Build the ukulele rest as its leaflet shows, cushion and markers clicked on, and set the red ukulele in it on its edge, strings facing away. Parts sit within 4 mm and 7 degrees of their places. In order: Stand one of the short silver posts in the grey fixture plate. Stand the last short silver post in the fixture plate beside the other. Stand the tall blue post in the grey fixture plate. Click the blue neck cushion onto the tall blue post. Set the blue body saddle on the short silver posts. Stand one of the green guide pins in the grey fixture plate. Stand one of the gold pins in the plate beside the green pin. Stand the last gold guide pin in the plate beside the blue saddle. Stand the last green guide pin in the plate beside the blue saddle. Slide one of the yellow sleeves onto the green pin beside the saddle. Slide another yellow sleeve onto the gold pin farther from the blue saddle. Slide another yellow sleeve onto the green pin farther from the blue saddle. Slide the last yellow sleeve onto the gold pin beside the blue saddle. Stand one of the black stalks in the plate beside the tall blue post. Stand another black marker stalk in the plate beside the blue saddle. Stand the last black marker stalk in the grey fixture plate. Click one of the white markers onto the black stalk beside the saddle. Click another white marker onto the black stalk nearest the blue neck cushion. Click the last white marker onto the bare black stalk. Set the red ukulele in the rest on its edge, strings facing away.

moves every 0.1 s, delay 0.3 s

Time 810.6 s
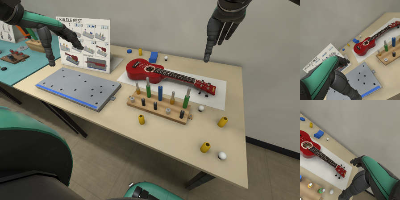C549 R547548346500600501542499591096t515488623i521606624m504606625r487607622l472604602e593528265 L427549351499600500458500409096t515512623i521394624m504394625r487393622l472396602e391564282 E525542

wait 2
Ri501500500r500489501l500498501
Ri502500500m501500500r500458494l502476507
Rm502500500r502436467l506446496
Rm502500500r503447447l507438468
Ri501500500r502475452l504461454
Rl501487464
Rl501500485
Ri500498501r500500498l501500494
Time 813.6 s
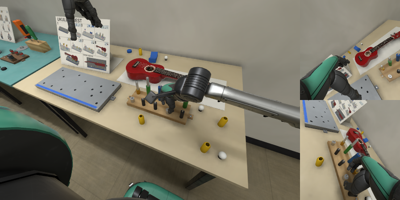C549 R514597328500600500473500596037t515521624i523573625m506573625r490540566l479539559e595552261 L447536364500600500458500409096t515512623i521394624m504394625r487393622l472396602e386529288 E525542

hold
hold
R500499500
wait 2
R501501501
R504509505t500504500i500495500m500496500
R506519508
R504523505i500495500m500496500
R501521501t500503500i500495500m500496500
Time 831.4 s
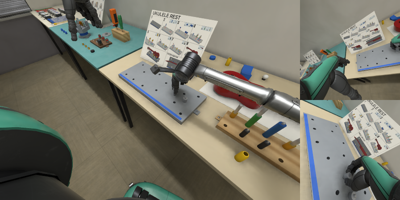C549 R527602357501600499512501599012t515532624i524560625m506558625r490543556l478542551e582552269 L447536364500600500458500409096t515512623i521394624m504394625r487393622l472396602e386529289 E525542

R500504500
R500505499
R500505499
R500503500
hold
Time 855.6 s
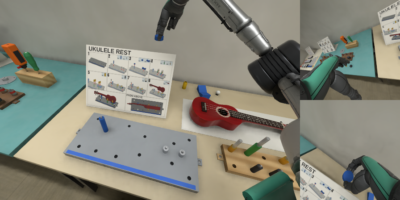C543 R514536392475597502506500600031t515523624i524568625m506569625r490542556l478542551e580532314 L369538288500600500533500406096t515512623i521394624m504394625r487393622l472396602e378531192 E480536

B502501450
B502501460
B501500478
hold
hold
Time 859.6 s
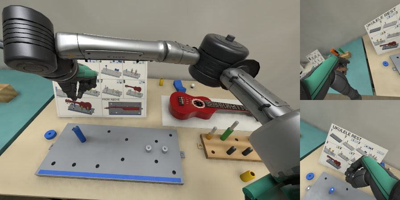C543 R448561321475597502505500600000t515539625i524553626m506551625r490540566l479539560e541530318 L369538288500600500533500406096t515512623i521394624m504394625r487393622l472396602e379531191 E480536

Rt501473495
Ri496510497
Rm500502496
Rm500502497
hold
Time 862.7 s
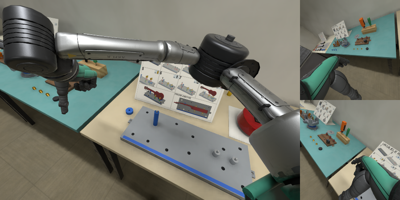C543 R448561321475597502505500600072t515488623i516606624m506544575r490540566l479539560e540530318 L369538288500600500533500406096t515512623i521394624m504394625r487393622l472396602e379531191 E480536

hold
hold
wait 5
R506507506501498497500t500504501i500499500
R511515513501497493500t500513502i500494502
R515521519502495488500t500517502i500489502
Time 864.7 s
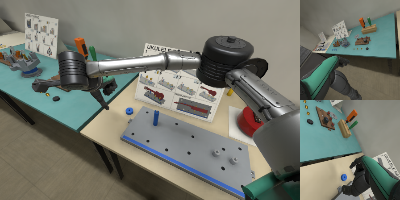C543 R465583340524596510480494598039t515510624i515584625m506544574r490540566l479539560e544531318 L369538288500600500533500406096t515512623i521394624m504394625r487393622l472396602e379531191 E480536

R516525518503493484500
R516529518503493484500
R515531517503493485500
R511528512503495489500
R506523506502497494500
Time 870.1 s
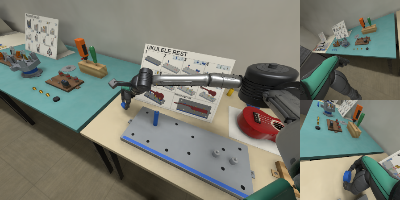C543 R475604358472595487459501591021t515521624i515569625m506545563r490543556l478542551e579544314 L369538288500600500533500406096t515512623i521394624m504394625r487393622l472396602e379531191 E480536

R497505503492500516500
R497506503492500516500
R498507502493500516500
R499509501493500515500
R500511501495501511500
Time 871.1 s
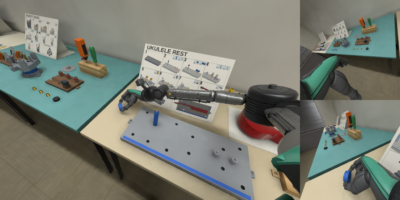C543 R472610359432567469459501591021t515521624i515569625m506545563r490543556l478542551e584556310 L369538288500600500533500406096t515512623i521394624m504394625r487393622l472396602e379531191 E480536

R500500499
R500501499
R500502500
R500503500
R500503500
hold
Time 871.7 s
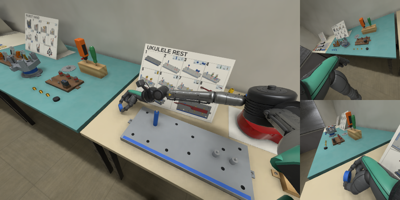C543 R471611359432567469459500591021t515521624i515569625m506545563r490543556l478542551e584556309 L369538288500600500533500406096t515512623i521394624m504394625r487393622l472396602e379531191 E480536

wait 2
Rt500508499i501493499
Rt500501500i500499500
Rt500499500i500501500
Rt500498500i500501500
Rt500498500i500502500
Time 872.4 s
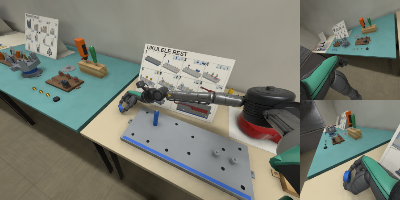C543 R471611359432567469459500591021t515521624i515570626m506545563r490543556l478542551e584557309 L369538288500600500533500406096t515512623i521394624m504394625r487393622l472396602e379531191 E480536

Rt500497500i500502500
Rt500492500i500510500m500499504r500498504l500499503
Rt500491500i500512500m500498507
Rt500494500m500498508r500498507l501498506
Rt500497500m500500506l500499504
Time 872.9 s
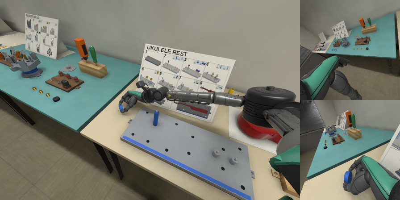C543 R471611359432567469459500591026t515518624i515572626m506545563r490543556l478542551e584557309 L369538288500600500533500406096t515512623i521394624m504394625r487393622l472396602e379531191 E480536

Rm500501504l500500503
Rm500501503r500500502l500500502
Rr500500502
Rr500500502
Rr500500502l501500501
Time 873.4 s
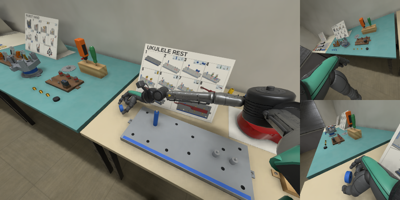C543 R471611359432567469459500591039t515510624i515584626m506544574r490541564l478540558e584557309 L369538288500600500533500406096t515512623i521394624m504394625r487393622l472396602e379531191 E480536

hold
R500500499501500498500
R500499499503500494500l500499501
R499498499505499490500
R498497499506499486500e492485508
R497497499507500483500
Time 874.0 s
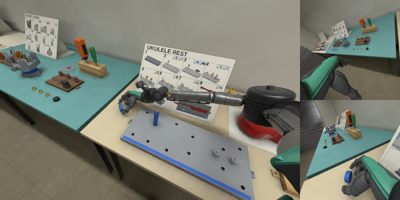C543 R471611359436571471459500591039t515510624i515584626m506544574r490541566l479539559e584555310 L369538288500600500533500406096t515512623i521394624m504394625r487393622l472396602e379531191 E480536

R497496499508500482500
R497497499508500483500
R497498499509500483500
R497498498509500482500
R496498498508500482500
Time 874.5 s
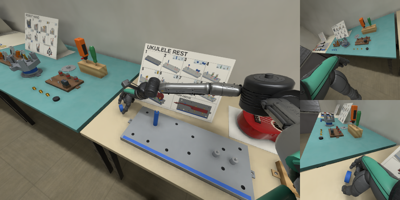C543 R471611359458589481459501591039t515510624i515584626m506544574r490541566l479539560e578548314 L369538288500600500533500406096t515512623i521394624m504394625r487393622l472396602e379531191 E480536

R496499498508500482500
R496500498508500482500
R496499498508499482500
R497500498508499482500
R497500499508500483500
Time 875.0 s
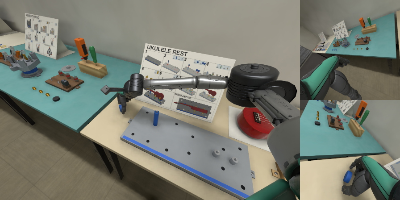C543 R470611359493600497459500591039t515510624i515584626m506544574r490541566l479539560e567544318 L369538288500600500533500406096t515512623i521394624m504394625r487393622l472396602e379531191 E480536

R496501498508500483500
R496500498508500482500
R496500498508500482500
R496501498508499482500
R496501498508499483500
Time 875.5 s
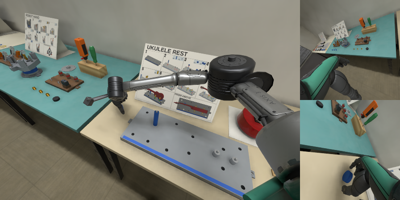C543 R470611358523597510459500591039t515510624i515584626m506544574r490541566l479539560e551540319 L369538288500600500533500406096t515512623i521394624m504394625r487393622l472396602e379531191 E480536

R497502498508500483500
R497502498508500483500
R497501498507500485500
R498501499505500489500
R499501499503500494500
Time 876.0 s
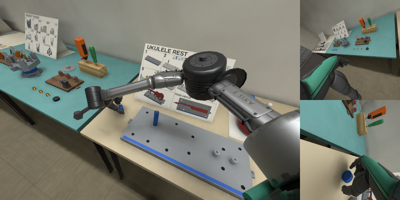C543 R469611358552582523459500591039t515510624i515584626m506544574r490541566l479539560e533540316 L369538288500600500533500406096t515512623i521394624m504394625r487393622l472396602e379531191 E480536

R499500499502499497500
R500500500
R500500500500500500500
hold
R500500499500499501500t500505500i500496500
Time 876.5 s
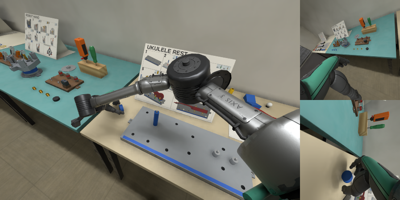C543 R469611358561574528459500591039t515510624i515584626m506544574r490541566l479539560e527541314 L369538288500600500533500406096t515512623i521394624m504394625r487393622l472396602e379531191 E480536

R501502499500497501500
R501503499i500496500
Rt500504500i500495500
Ri500495500
Rt500503500i500494500
Rt500504500i500494500
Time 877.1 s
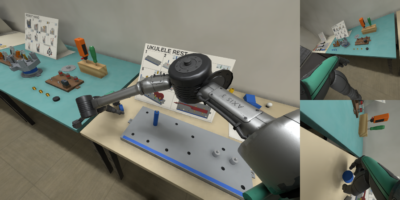C543 R469612358560575529457500590032t515514624i515580626m506544574r490541566l479539560e528541315 L369538288500600500533500406096t515512623i521394624m504394625r487393622l472396602e379531191 E480536

Rt500504500i500493500
Rt500504500i500493500
Rt500504500i500493500
Rt500503500i500496499
Rt500509498i501491497m500500498r500500498l500501499
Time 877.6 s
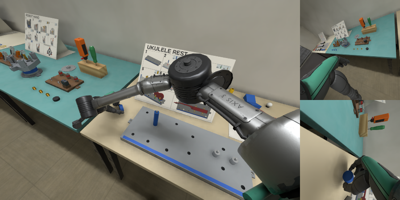C543 R469612358560575529457500590023t515520625i515570626m506544574r490541566l479539560e528541315 L369538288500600500533500406096t515512623i521394624m504394625r487393622l472396602e379531191 E480536

Rt501515497i502485496m500500497r500500497l501500497
Rt501517496i502484496
Rt501518496i502484496m500500497r500500497l501501497
Rt501515497i502486497m500500497r500500497l501501497
Rt501509498i502491498m500500497
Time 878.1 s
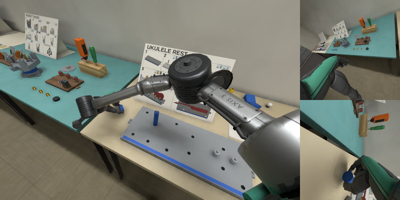C543 R469612358560575529457500590021t515520624i515568625m506544572r490541564l479539558e528541315 L369538288500600500533500406096t515512623i521394624m504394625r487393622l472396602e379531191 E480536

R500494500t500508499i501492499m500500497r500500497l500500498
R500485500i501492498m500500497l500500498
R503478499498500503500m500500497r499501498
R508475497496500509500t501508499m500500497r499501498l500501499
R514476494494500514500t501510498m500501498l500501499
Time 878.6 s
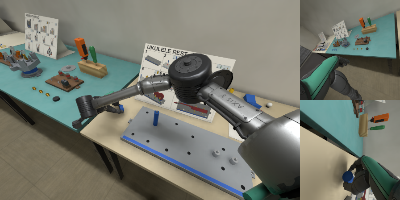C543 R469610358560574529457500590021t515520624i515569626m507544568r491540560l479540554e529539315 L369538288500600500533500406096t515512623i521394624m504394625r487393622l472396602e379531191 E480536

R519478493493501516500r500501499
R521481492492501516500t501511498i501490498m500501499r500501499l500501499
R520485491492501517500t501512498i502488497r500501499
R520487491492501517500t501514497i502486496m500500499r500501498
R520488492491501517500t501515497i502485496l500500499
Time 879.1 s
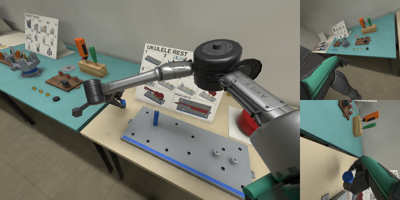C543 R474599355543588522457498590021t515521624i515569626m507545564r490541558l479541552e550531319 L369538288500600500533500406096t515512623i521394624m504394625r487393622l472396602e379531191 E480536

R520489493491501517500t501517496i502484495r500501499
R520491493492501517500i502484496
R519492492492501517500
R519491492492501517500t500512498i501489498m500500499
R519491492492501517500t501513498i502487497
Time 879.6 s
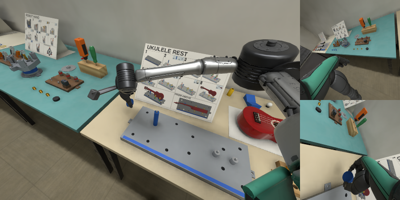C543 R484592350512599508459498591021t515521624i515568625m507545563r490543556l478542551e576532316 L369538288500600500533500406096t515512623i521394624m504394625r487393622l472396602e379531191 E480536

R519492493492501517500t501515497i502485496
R519492493492501517500t501513497i502486496
R519492492492501517500t501512498i502488497
R519492492492500517500t500510498i501490498
R520493492492500517500t501512498i502489498
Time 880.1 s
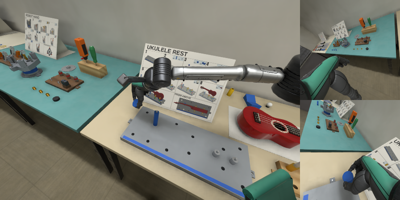C543 R493588345480598494461497592021t515521624i515568626m507545562r490543556l478542551e598535304 L369538288500600500533500406096t515512623i521394624m504394625r487393622l472396602e379531191 E480536

R521493491491501517500t501514497i502487497
R522493490491501517500t501516497i502485496
R523494490492500517500t501517496i502483495
R525496489493500516500
R522500490494501514500
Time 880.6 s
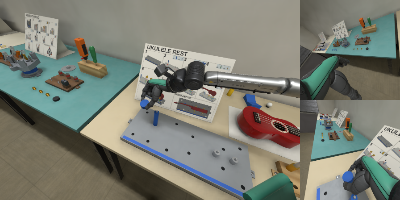C543 R503583340450585481462499593021t515521624i515568626m507545562r490543556l478542551e615537287 L369538288500600500533500406096t515512623i521394624m504394625r487393622l472396602e379531191 E480536

R516507493495501510500
R509509496497500506500t501514497i502486496
Rt500509498i501491498
Rt500508499i501493499m500500501
Rr500500501l501500501
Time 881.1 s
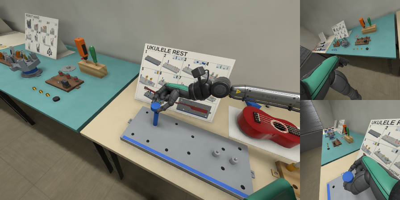C543 R513583335431567474464499593020t515521624i515568626m507545562r490543556l478542551e622537274 L369538288500600500533500406096t515512623i521394624m504394625r487393622l472396602e379531191 E480536

Rm500500502
Rt501508499i501492498
R501500501
R501500502500500499500
R501500502
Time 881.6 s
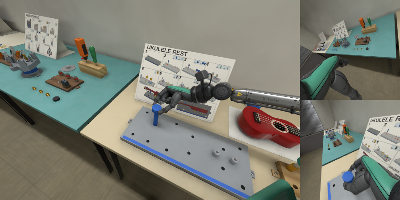C543 R513584334430567473463499593021t515521624i515569626m507545564r490543557l479542552e622536274 L369538288500600500533500406096t515512623i521394624m504394625r487393622l472396602e379531191 E480536

R500500502
R500502501
R500503500
R500504500
R500504500501500500500
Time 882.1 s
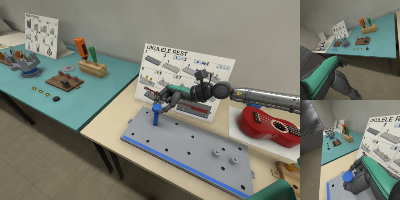C543 R514585335431567473463500593021t515520625i515568626m507545564r490543557l479542552e622537274 L369538288500600500533500406096t515512623i521394624m504394625r487393622l472396602e379531191 E480536

R500504499
R500504499
R500504500
R500504500
R500503500
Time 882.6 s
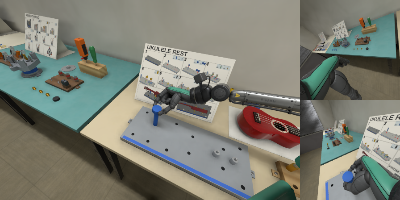C543 R514587335431567474463499593021t515520625i515568626m507545564r490543557l479542552e621537275 L369538288500600500533500406096t515512623i521394624m504394625r487393622l472396602e379531191 E480536

R500504500
R500505499t500510498i501491498
R501505499t499512498i501489498m500500499
Rt498514497i501488497r500500499l500500499
R500504500t498515497i502486496
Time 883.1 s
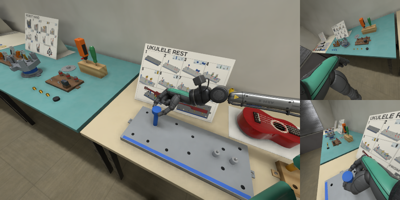C543 R514588336431567474463498593021t517520625i515568626m507545564r490543557l479542552e621537275 L369538288500600500533500406096t515512623i521394624m504394625r487393622l472396602e379531191 E480536

Rt498516497i502484496m500500499
Rt498517496
Rt499522495i503480494
R501505500t499523494i503479493
R501506500i503478493
R500506500t498522494
R500507500
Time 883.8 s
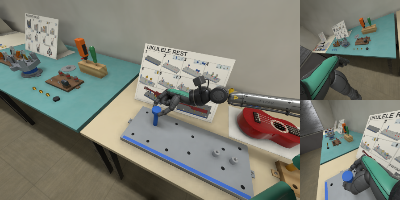C543 R514589336431567474463498593021t517521624i516568625m507545563r490543556l478542551e621537275 L369538288500600500533500406096t515512623i521394624m504394625r487393622l472396602e379531191 E480536

R500507500
hold
hold
Rt498511498i501489497
Rt500500501i500499500
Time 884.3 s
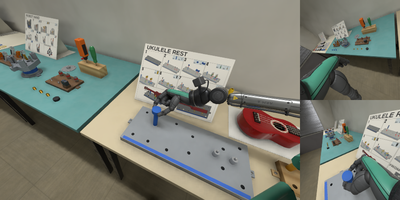C543 R514589336430567474463498593021t517521624i516567625m507545563r490543556l478542551e621537276 L369538288500600500533500406096t515512623i521394624m504394625r487393622l472396602e379531191 E480536

R501505499t500499500i500501500
R500503500t500499500i500502500
R500500500t500499499i500502500
R500497500t500498500i500502500
R500493500t499492500i500510500m500499504r500499502l500499503
R500489500500500499500t498488500i500515500m500499506r500498506
R500486500500502496500t498487500i500517500m500500507r500499505l501498506
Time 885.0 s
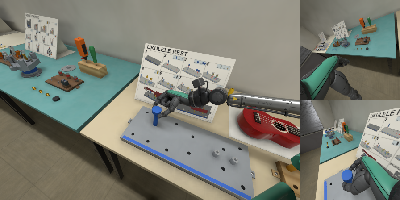C543 R514590335431567474463499593025t518518624i516570625m507545563r490543556l478542551e621537275 L369538288500600500533500406096t515512623i521394624m504394625r487393622l472396602e379531191 E480536

R500484500501504493500t498492500m500500506r500499503
R500484501502507489500i499505500m500500505r500500502l500500503
R500486502502508487500m500499504r500500502l500500502
R500487504503509486500r500500502l500500502
R501488504503509486500r500500502l501499502
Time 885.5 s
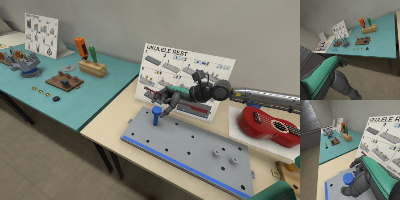C543 R514584335435573477467501595047t515504624i516589626m507544571r490541561l479539557e622536274 L369538288500600500533500406096t515512623i521394624m504394625r487393622l472396602e379531191 E480536

R502489506503509486500r500500502
R501490506503509486500
R501490507502508486500r500500502
R502491507502507487500r500499501
R502492506502506490500
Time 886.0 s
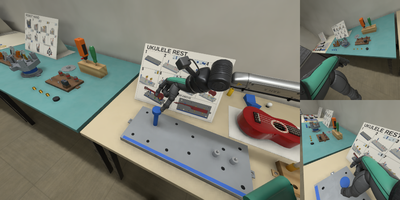C543 R515578338453588491485502599048t515504624i515589626m507543574r490541565l479539559e618535281 L369538288500600500533500406096t515512623i521394624m504394625r487393622l472396602e379531191 E480536

R501494504501504493500e493493512
R501496503501502496500e496495506
hold
hold
hold
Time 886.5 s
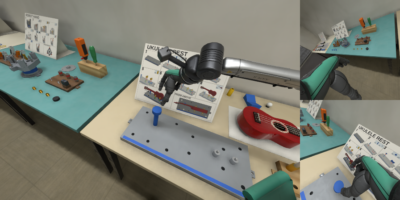C543 R517573342469595498496501600048t515504624i515589626m507543574r490540566l479539559e614533289 L370538288500600500533500406096t515512623i521394624m504394625r487393622l472396602e379531191 E480536

hold
Rt500499500i501503500m499500504
Rt500494500i504508500m498505522
Rt500488499i506510500m498527543
Rt500486499i506510500m500552546
Rt500489499i505509499m501553529
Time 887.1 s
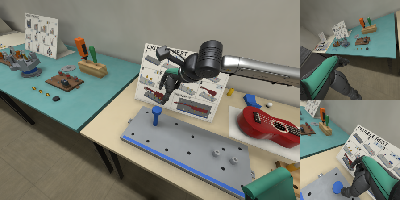C543 R517573342470595498497501600050t515502624i516592626m505543580r490540566l479539559e613533289 L369538288500600500533500406096t515512623i521394624m504394625r487393622l472396602e379531191 E480536

Rm501539509
Ri502503499m501519500
hold
hold
hold
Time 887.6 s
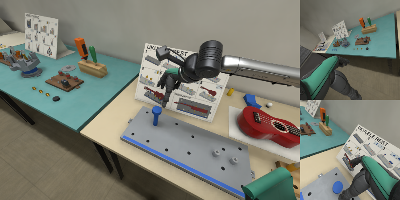C543 R517573342470595498496501600096t515488623i523604625m506603626r490540566l479539559e613533289 L369538288500600500533500406096t515512623i521394624m504394625r487393622l472396602e379531191 E480536

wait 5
B500500499
B501497490
B503492475
B504487460
B505482447
B505479437
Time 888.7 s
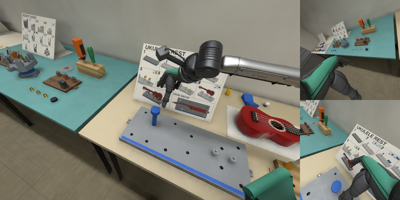C543 R517573342470595499496500600096t515488623i524604625m506606625r490540566l479539559e614533290 L370538288501600500533500406096t515512623i521394624m504394625r487393622l472396602e380531192 E480536

B505478432
B506478432
B506480437
B505483446
B503486458
